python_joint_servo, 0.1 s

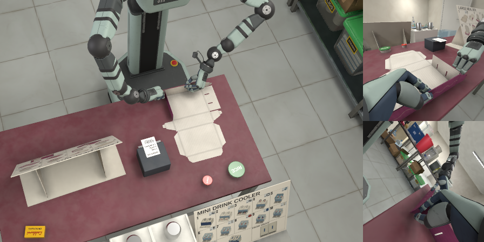R joints 94 32 20 89 -27 -35 -117, 414 -126 24, 1 31 -95, -19 93 31, 0, tips 13 31 104, 14 46 104, 5 37 57, -8 35 51. L joints 68 45 67 112 2 23 -45, 414 12 48, -18 -68 -71, -98 15 11, 0, tips 13 -29 103, 17 -37 104, 5 -38 102, -11 -39 103. Torso joints 788. Base. Camera 1336 -567 1876, -37 24 -90, 35 93 11
right.servo_j([1.646, 0.566, 0.357, 1.560, -0.465, -0.608, -2.045])
right.gripper.move(0.000)
right.move_thumb(0.013, 0.031, 0.104)
right.move_index(0.014, 0.046, 0.104)
right.move_middle(0.005, 0.037, 0.057)
right.move_ring(-0.008, 0.035, 0.051)
left.servo_j([1.192, 0.778, 1.169, 1.963, 0.033, 0.406, -0.780])
left.gripper.move(0.000)
left.move_thumb(0.013, -0.029, 0.103)
left.move_index(0.017, -0.037, 0.104)
left.move_middle(0.005, -0.038, 0.102)
left.move_ring(-0.011, -0.039, 0.103)
torso.move(0.788)
base.move(0.000, 0.000, 0.000)

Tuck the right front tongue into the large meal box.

right.servo_j([1.647, 0.571, 0.359, 1.566, -0.464, -0.595, -2.034])
right.move_thumb(0.013, 0.028, 0.104)
right.move_index(0.014, 0.050, 0.105)
right.move_middle(0.005, 0.037, 0.059)
right.move_ring(-0.008, 0.034, 0.053)
left.servo_j([1.188, 0.775, 1.167, 1.959, 0.036, 0.407, -0.778])
left.move_thumb(0.015, -0.060, 0.087)
left.move_index(0.014, -0.016, 0.091)
left.move_middle(0.004, -0.033, 0.099)
left.move_ring(-0.010, -0.035, 0.101)
